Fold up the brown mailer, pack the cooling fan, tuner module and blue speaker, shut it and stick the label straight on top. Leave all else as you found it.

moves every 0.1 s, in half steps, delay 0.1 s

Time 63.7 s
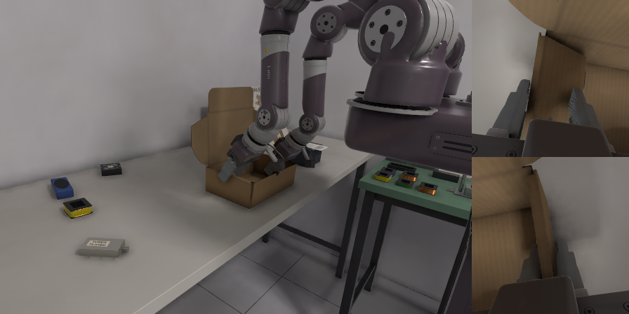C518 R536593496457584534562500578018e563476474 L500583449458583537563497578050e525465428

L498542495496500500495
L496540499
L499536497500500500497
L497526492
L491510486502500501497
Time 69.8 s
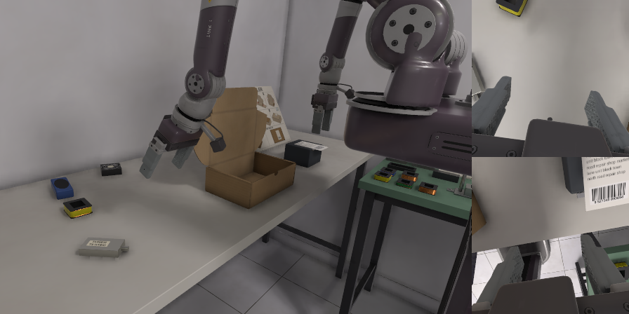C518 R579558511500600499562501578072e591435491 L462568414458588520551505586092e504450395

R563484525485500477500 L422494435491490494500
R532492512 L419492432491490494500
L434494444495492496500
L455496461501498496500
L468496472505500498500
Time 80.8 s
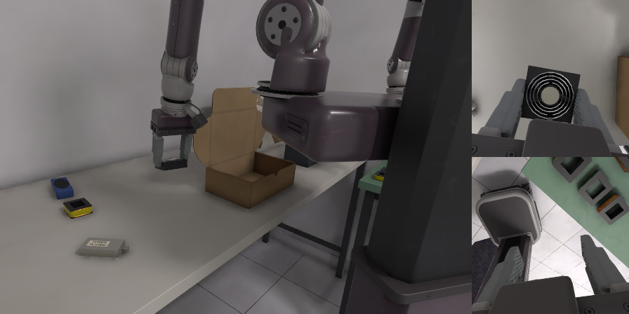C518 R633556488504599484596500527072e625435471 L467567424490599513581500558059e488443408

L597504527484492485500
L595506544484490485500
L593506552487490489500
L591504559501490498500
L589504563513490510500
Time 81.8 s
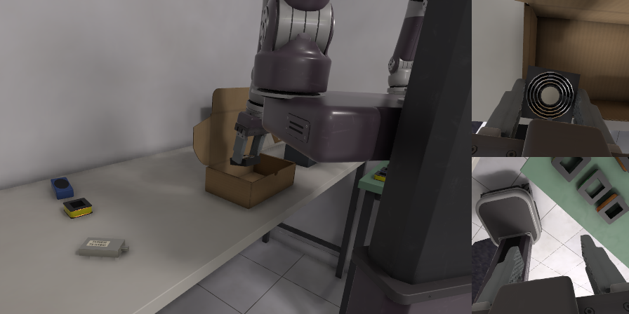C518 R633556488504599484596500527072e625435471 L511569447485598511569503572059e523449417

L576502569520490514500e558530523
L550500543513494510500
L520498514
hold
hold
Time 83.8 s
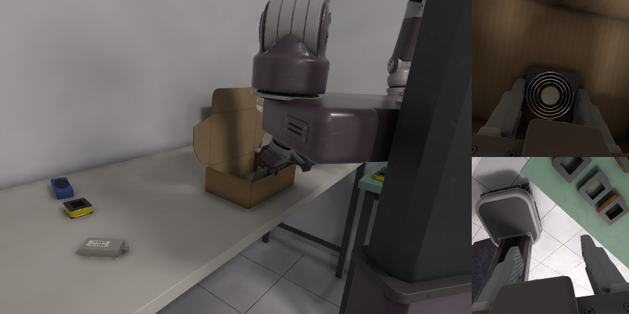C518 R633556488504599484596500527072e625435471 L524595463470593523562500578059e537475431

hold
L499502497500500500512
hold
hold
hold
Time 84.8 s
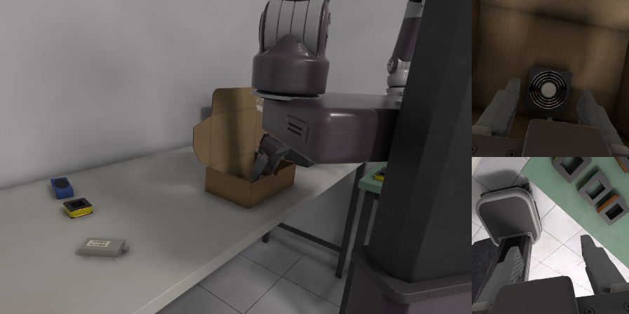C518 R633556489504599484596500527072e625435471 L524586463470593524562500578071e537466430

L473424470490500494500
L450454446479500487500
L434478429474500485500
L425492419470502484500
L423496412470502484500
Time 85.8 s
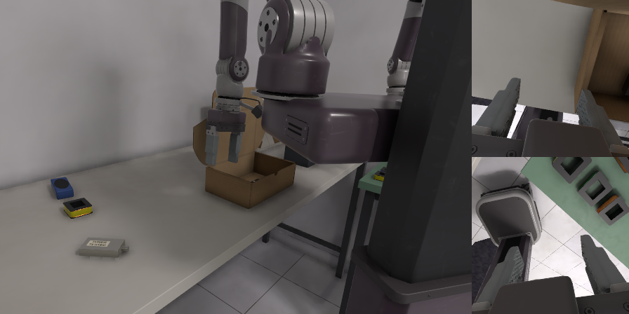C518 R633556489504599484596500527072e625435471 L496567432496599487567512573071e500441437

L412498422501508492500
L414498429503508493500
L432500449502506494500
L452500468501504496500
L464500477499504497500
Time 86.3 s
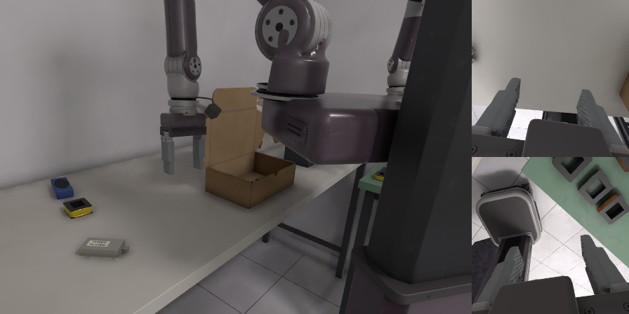C518 R632556488504599484596500527072e625435471 L474568414506599489572504569071e473441421

L466498478500504496500
Re500500500 L465496480501504496500e479500470
L444496489504502500500e488502465
L422498497508504501500
L402496513511504504500
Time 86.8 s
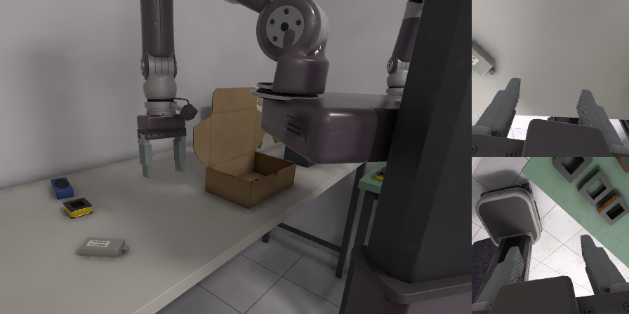C518 R633556488504599484596500527072e625436471 L462568410507599491574501567071e466442413

L398500531510502508500
L397500539511502511500
L396500541511502511500
L397502539511502511500
L397502539511502511500
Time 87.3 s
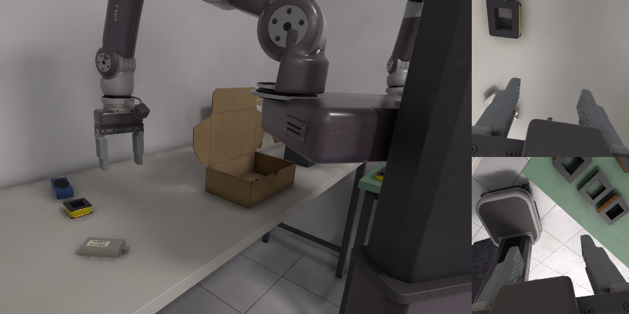C518 R632556489504599484596500527072e625435471 L434569418501600500576500565071e461446409

L397500539513502511500
L397500539513502511500
L399504538511502511500
L404512537511502511500
L411528534511502511500
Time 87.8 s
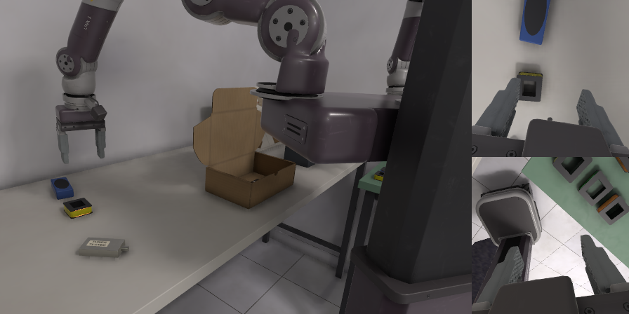C518 R632556488504599484596500527072e625435471 L409570427494599509577499564071e454457410

L423548532513502511500
L434568530513502511500
L444582527510502513500
L465564518507500509500
L486530507
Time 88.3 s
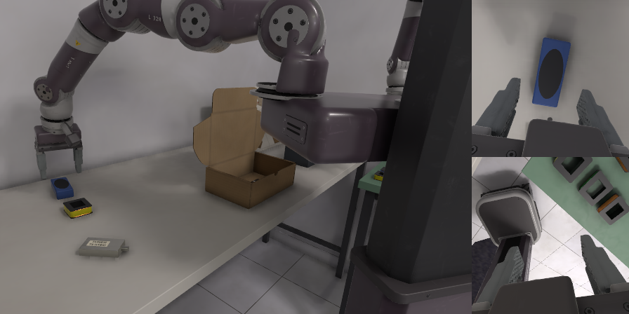C518 R632556488504599484596500527072e625435470 L388586437486597519578499562071e448482410

hold
L503496497501500503500
hold
hold
L500520504
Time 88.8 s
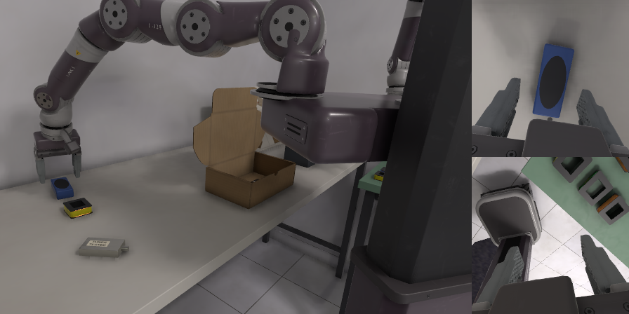C518 R632556488504599484596500527072e625435470 L387588437484597520578500563071e448487410

L500540511
L502542512
L500530506
L501516503
hold
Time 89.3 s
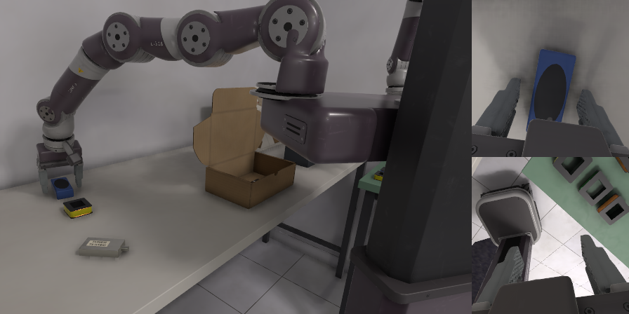C518 R632556488504599484596500527072e625435470 L387596439484597520578500563071e448497411

L503498499
L501498498500500500460
L501498498500500500460
L503496499500500500460
L503496499502500501490
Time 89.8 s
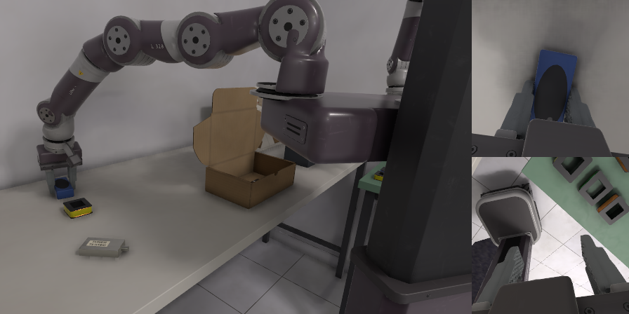C518 R632556488504599484596500527072e625435470 L387597439484597520578500563039e448498411

L503496499502500501490
L503496499500500500490
hold
hold
hold
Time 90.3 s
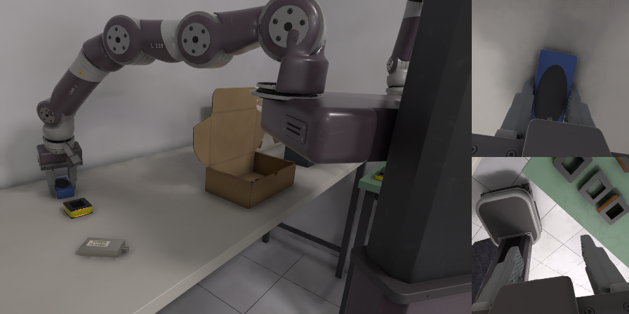C518 R632556488504599484596500527072e625435470 L387597439484597520578500563039e448498411

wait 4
L503494499
hold
hold
hold
L508454497
L515412495
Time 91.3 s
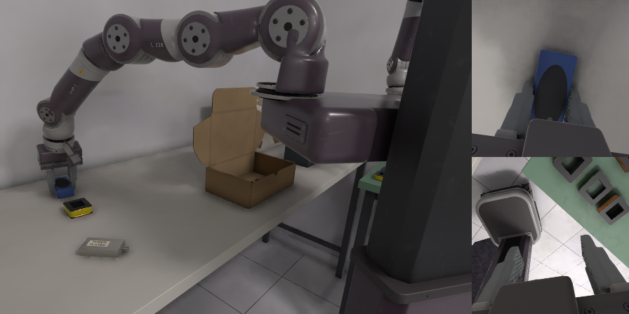C518 R632556488504599484596500527072e625435470 L387596439484597520578500563039e448497411

L534394490496498499500
L556404483495498496500
L569414478494498493500
L576428476494498493500
L586450474494498493500
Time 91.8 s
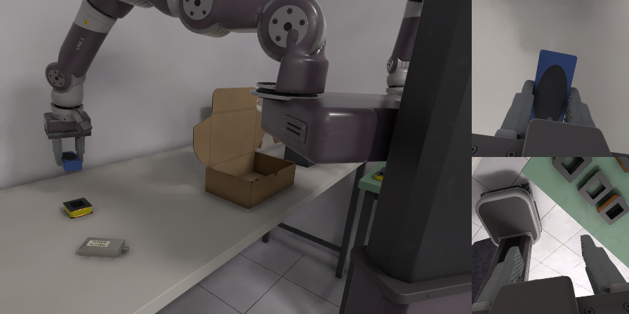C518 R633556488504599484596500527072e625435471 L397574436485597518577501564039e451467411

L593470470494496493500
L601486467494496493500
L608494467494498493500
L609498468494498493500
L608498467496498494500
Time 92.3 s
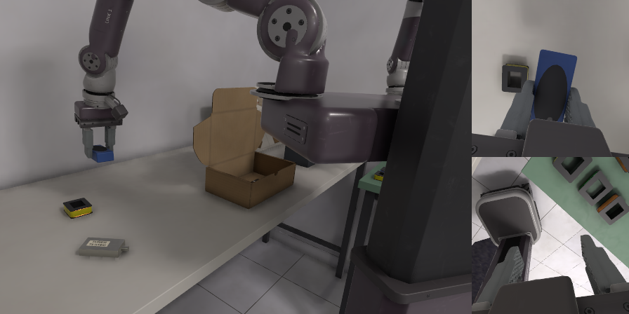C518 R632556488504599484596500527072e625435471 L421567429488598513575500566039e460448410

L608498467496498494500
L608498465496496494500
L611500464493496495500
L615502464493498495500
L613502476494498493500
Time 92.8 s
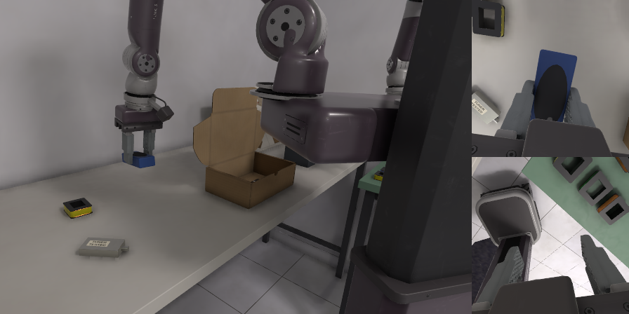C518 R632556488504599484596500527072e625435471 L448566421492599508573500568039e470441410

L609502491496496494500
L605502511496494494500
L604502530495494491500
L601502544495494491500
L595502553497492492500
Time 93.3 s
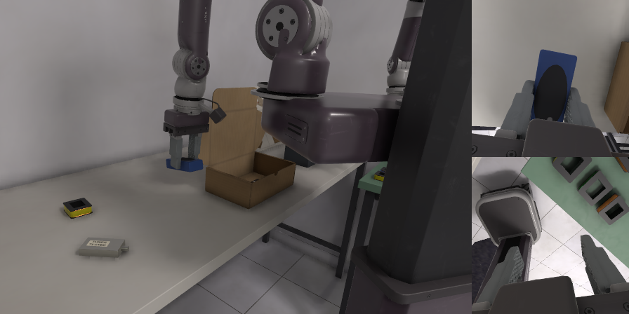C518 R633556488504599484596500527072e625435471 L476566421496600503570501571039e489440413

L585504562503492499500
L577506571510494506500
L566506584515494512500
L558506592518494516500
L552508596519494516500
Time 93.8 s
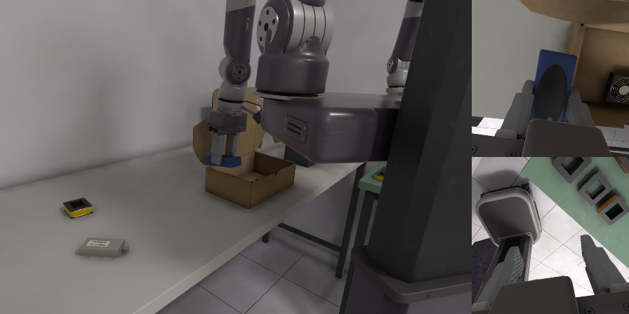C518 R633556488504599484596500527072e625435470 L497568439491600505565502576039e508443424

L548508590519494516500
L533504558513496510500
hold
hold
hold
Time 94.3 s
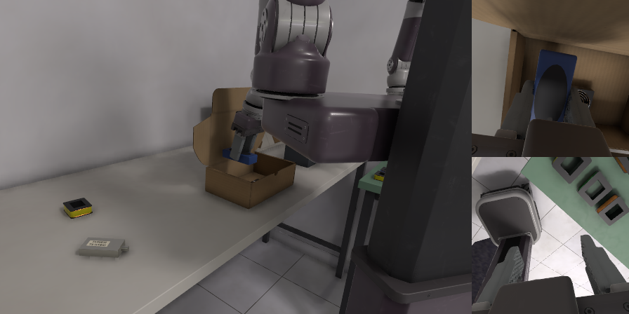C518 R633556489504599484596500527072e625435471 L507570457480597516562500578039e521448426

hold
hold
L498500499
L496502499
hold
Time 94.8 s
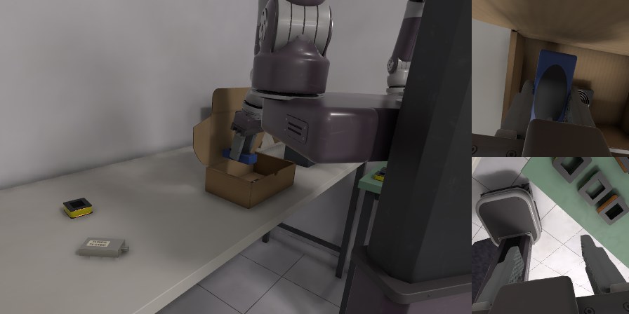C518 R633556489504599484596500527072e625435471 L506570457480597516562500578039e521448426

hold
hold
L496540500
L495582502
L496600500
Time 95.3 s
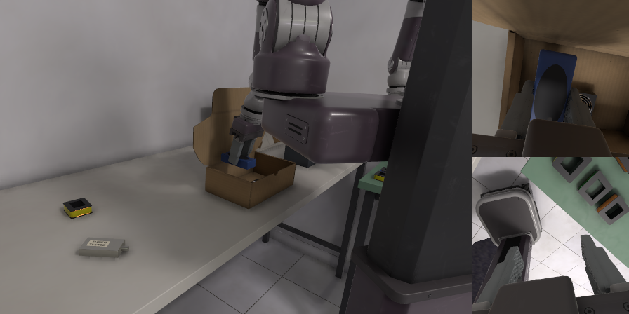C518 R633556488504599484596500527072e625435471 L506577457480597515562500578039e520452427

Re500502500 L498592499502500501500e498590510
Re500502500 L500570496e500568511
L501542496e499540508
Re498502499 L501518496e499520502
hold
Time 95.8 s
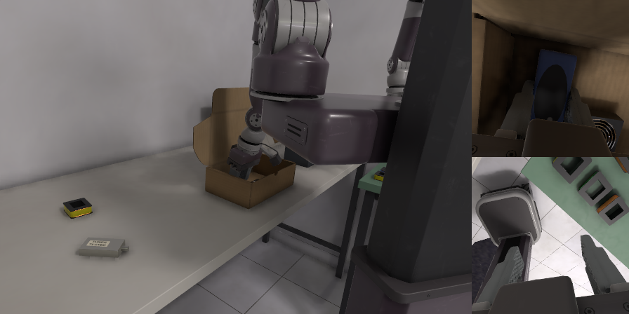C518 R633556489504599484596500527072e625435470 L505596458479597516562500578039e520472431

hold
hold
hold
hold
L499500497500500500512
hold
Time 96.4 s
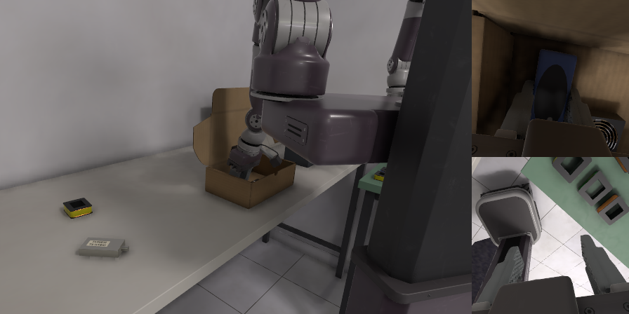C518 R633556488504599484596500527072e625436470 L505596457479597516562500578040e520473431

hold
hold
L498474499
Re499500502 L498430499e500430506
Re499498502 L501398498e500398506
L500390496
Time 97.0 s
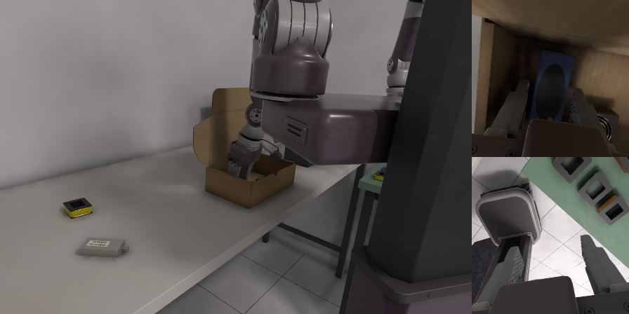C518 R633556489504599484596500527072e625435470 L505592457479597516562500578051e519466431

L497406486496500494521
L494430472487500484500
L491454462480500479500
L491472458477500476500
L492482460479500477500
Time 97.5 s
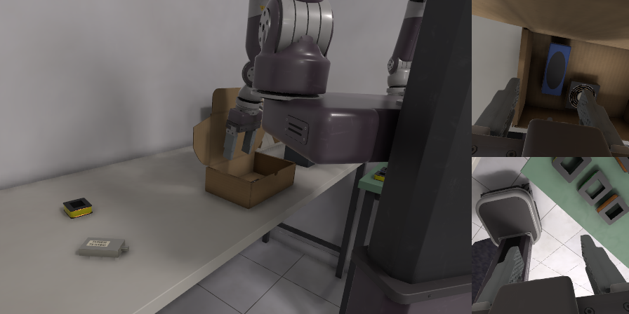C518 R633556488504599484596500527072e625435470 L505568454487598511562499578072e515442432

L496492473
L499498487495500496500
hold
hold
hold
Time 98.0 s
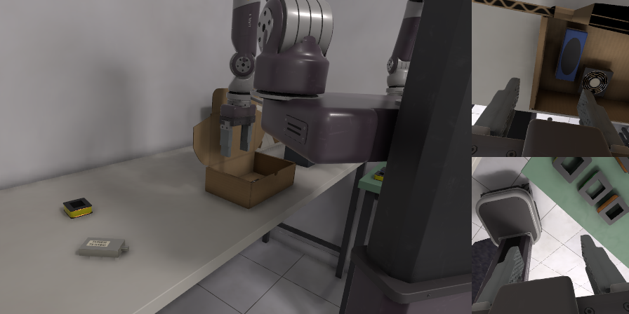C518 R633556488504599484596500527072e625435470 L504565448500600500562500578072e507438439

B500500501
L499500497 B499498508
B497496520
B495493533
B493490545
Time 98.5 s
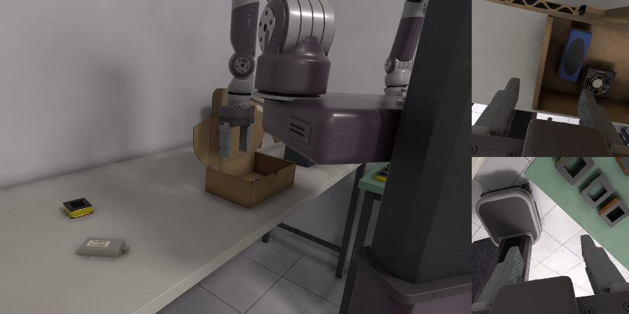C518 R631556490505599484596500529072e623435471 L503565445500600500560501580072e507438437

B492487556
B491485566
B491484572
B490483576
B490482577
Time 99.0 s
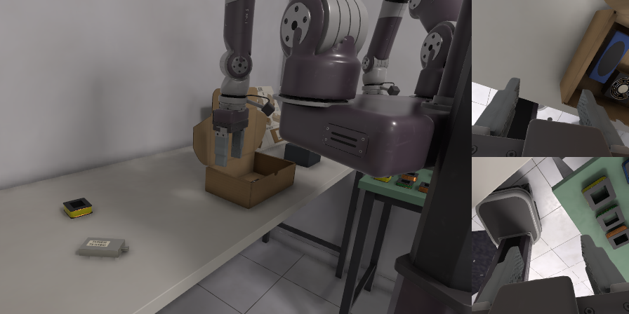C518 R615556498508599486587500549072e612435478 L500565427500600500542501591072e505438420

B490483576
B490484573
B490485566
B492487558
B494490547
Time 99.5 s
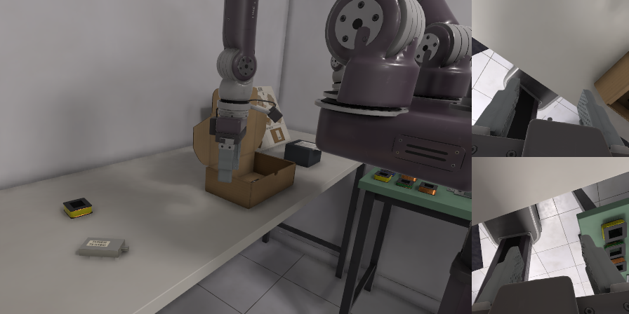C518 R595556503511599488572500569072e595435483 L501565406500600500518500598072e508438398

B495492535
B497495522
hold
hold
B500500500
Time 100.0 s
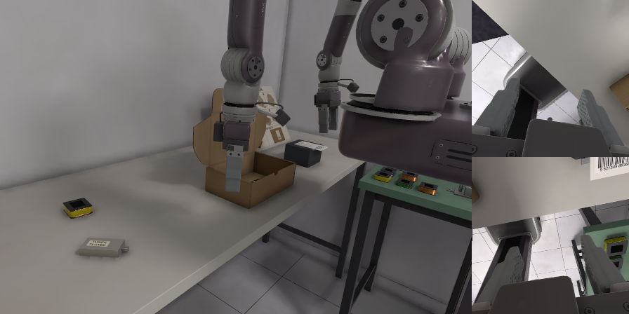C518 R584556503513599490562500578072e588435484 L504565394500600499504501600072e511438390

hold
hold
hold
hold
hold
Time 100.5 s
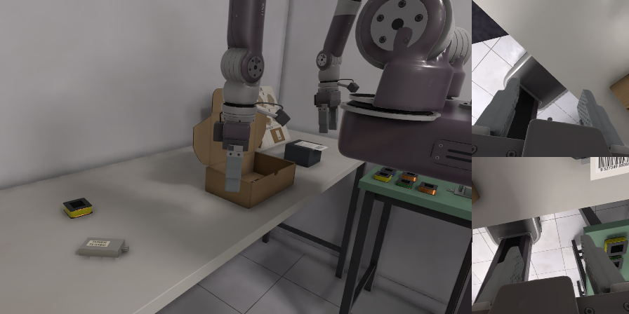C518 R584556503513599490562500578072e588435484 L504565394500600499504501600072e511438389

hold
L501498496
hold
L500500496
L483502493
L466502489
L457504483500498500500
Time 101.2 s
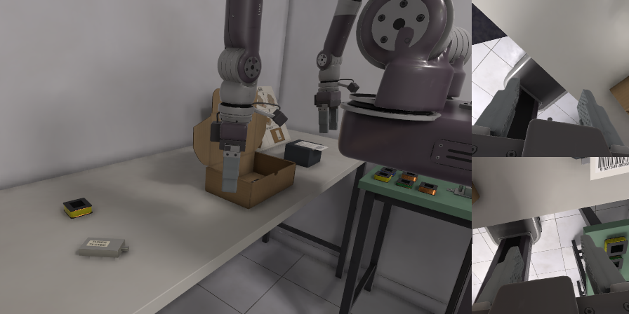C518 R584556503513599490562500578072e588435484 L501565393500600500504500600072e510438389

L455504484
L462502487
L470500488
Re500500500 L472500489e489504489
L473500492499498502500
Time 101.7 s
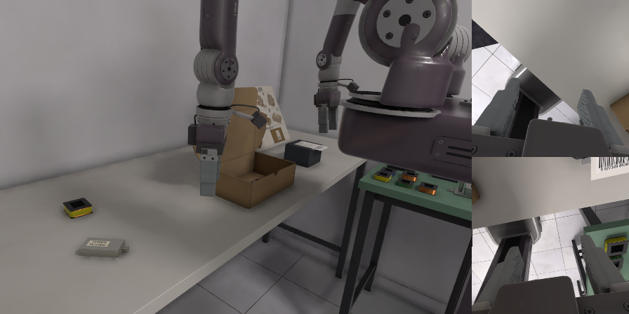C518 R584556503513599489562500578072e588435484 L491566390500600500504500600072e500439387

Re502504494 L476502490498498499500e501508486
L473498492
Re502504494 L476502490e507510481
L469498492e511508478
L445502482499498497500
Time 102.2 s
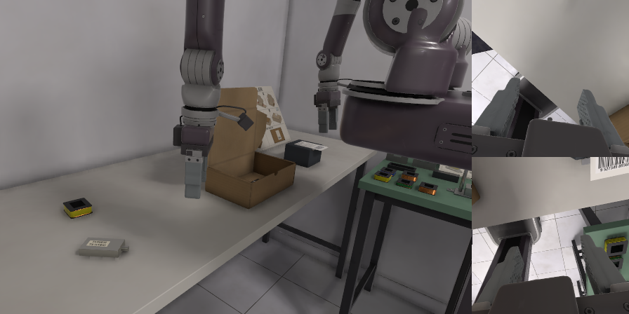C518 R584556503513599490562500578072e588435485 L485567388498600499503501600072e495440385

L418500474e484524459
L401502474500498489500
L396506476505498487500
Re501502498 L398510475e480548451
L411522474509496493500e486564454
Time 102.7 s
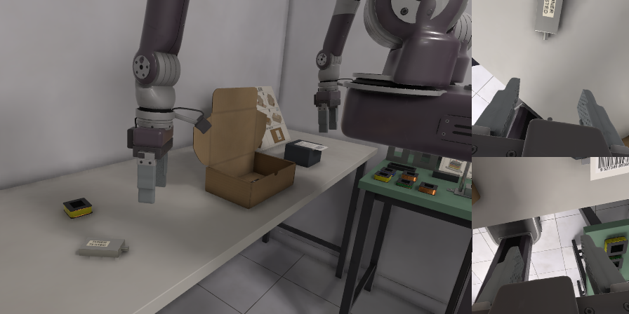C518 R584556503513599489563500578072e587434486 L463569382498600495502505600072e488445379

L404544471511494494500e479590451
L381572464e463622447
L361612460509494493500e447664443
L345646456e437698441
L344654454e434706439
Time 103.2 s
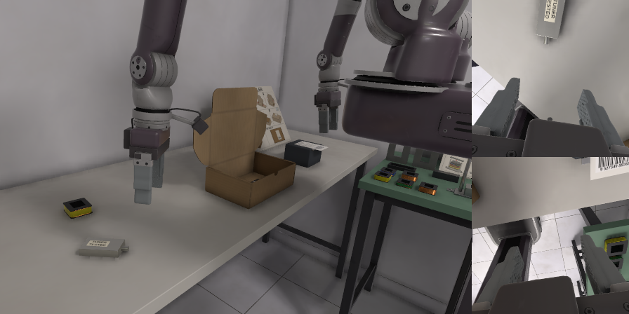C518 R584556503513599490562500578072e588435484 L464569382497600495500505600072e487445378

Le434706439
L347654452e434706439
Le434708439
L503498499500500500500
hold
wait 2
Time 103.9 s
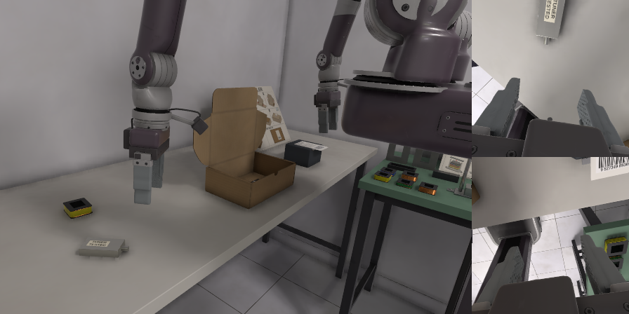C518 R584556503513599490562500578072e588435484 L464569382497600495501505600072e487445378

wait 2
L498498499
L492500499500500504500
L484502498500500506500
L475502497501500509500
L467502498502500512500
L459504501503500514500
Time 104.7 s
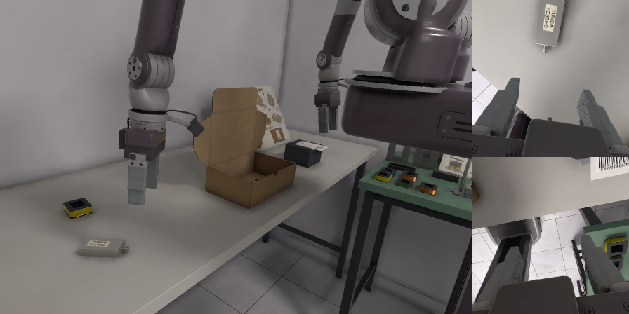C518 R584556503513599490562500578072e588435484 L460569382493600495500505600072e487446378

L450504506504500517500
L449504510506500517500
L448502516510502519500
L449502521512502518500
L454504525516502515500
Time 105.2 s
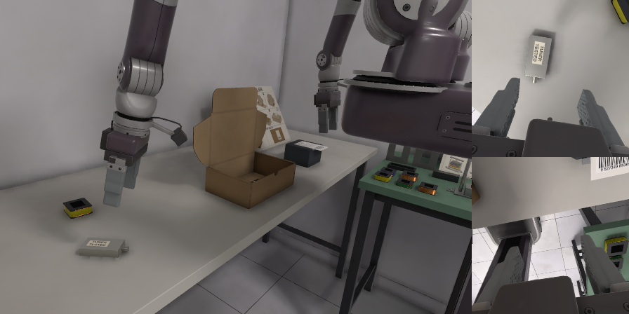C518 R584556503513599490562500578072e588435484 L447571384479598500501500600072e485450377

L461506528517504511500
L469506529519506505500
Re499502502 L481510527518506498500e491524490
L491512522516506491500e494528489
L505518515512506485500
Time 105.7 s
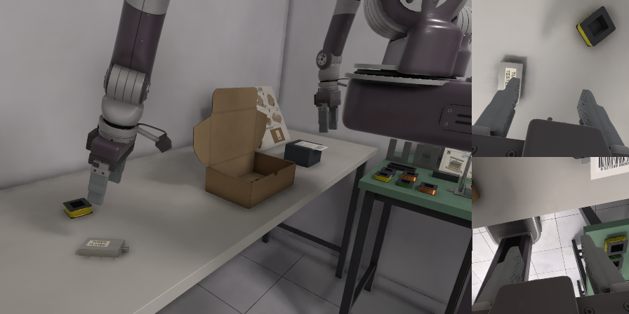C518 R584556503513599490562500578072e588435485 L438573391472595516505485599072e482455376

L509514504507504483500
L518520492500502483500
L520522482496502483500
L519522473492502482500
L518520466490500483500
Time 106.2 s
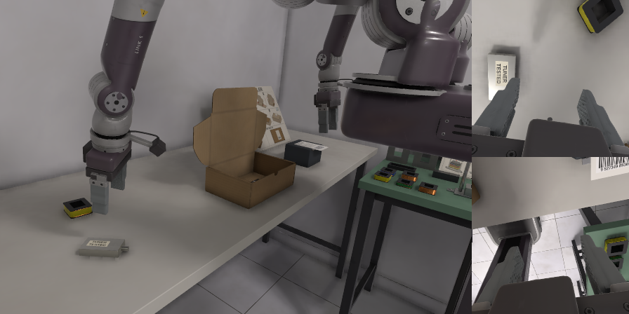C518 R584556503513599490562500578072e588435484 L440579391486597521505480598072e480461373

L515516461485498488500
L512514458483496489500
L507512460482496491500
L504508463483498495500
L504506469486498497500
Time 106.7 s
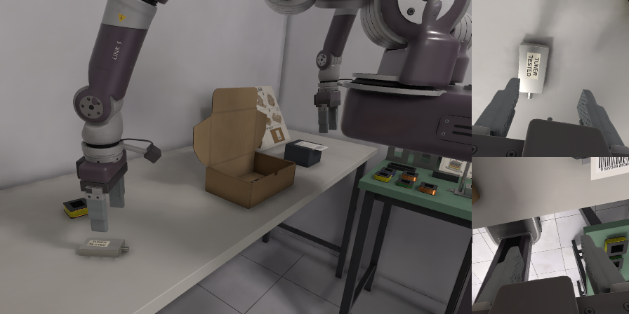C518 R584556503513599490562500578072e588435484 L443584382498600508502492600072e479466371

L502504477490498498500
L501500486494498500500
L501498492
hold
hold
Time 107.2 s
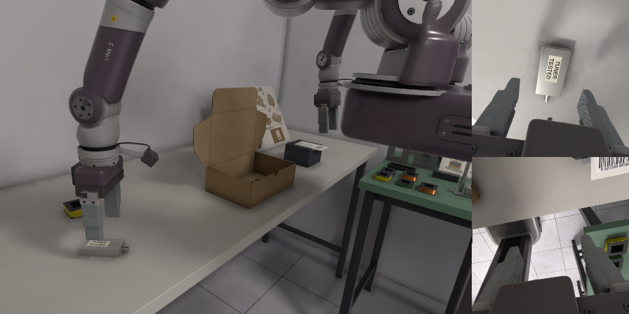C518 R584556503513599490562500578072e588435484 L443585376500600500500500600072e478467371

hold
hold
hold
L504496500
hold
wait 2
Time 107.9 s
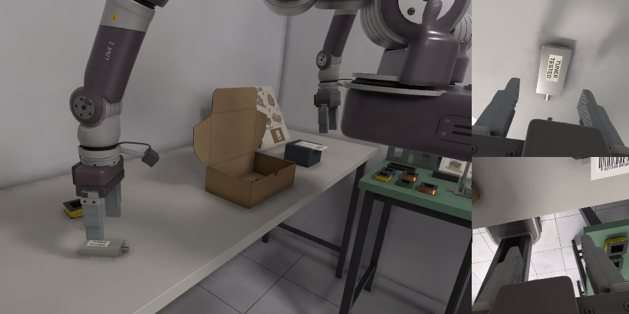C518 R584556503513599490562500578072e588435484 L443585376500600500500500600072e478467371

L497530501
L495558502
L497562503498502499500
L497546501
L500526500
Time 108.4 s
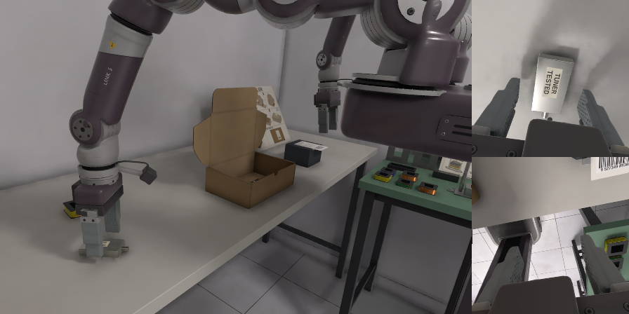C518 R584556503513599490562500578072e588435484 L442595377501600499501501600072e477476371

hold
hold
L503496499502500501460
L503498499502500501460
L503498499500500500460
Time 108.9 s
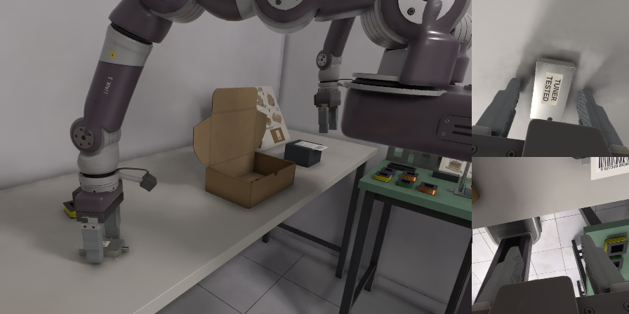C518 R584556503513599490562500578072e588435484 L442597377500600500501500600071e477480371

L503498499500500500460
hold
hold
L505454504
L509410510500502500500
